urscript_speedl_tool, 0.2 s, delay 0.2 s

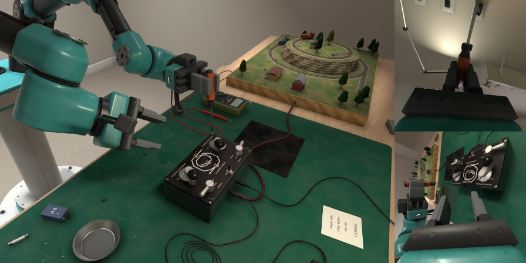R -73 316 418, 81 50 30, -13 66 -74, 44. L 41 269 545, 73 -5 -68, 68 0 73, 17. Camera 465, 3 60 80, 100 -4 0

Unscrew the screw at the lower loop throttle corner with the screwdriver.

speedl(in_tool([0.000, 0.000, 0.000, 0.00, 0.00, 0.00]), a=5) # right
rq_move(135) # right
speedl(in_tool([-0.003, -0.004, -0.002, 0.75, 0.00, 0.12]), a=5) # left
rq_move(255) # left
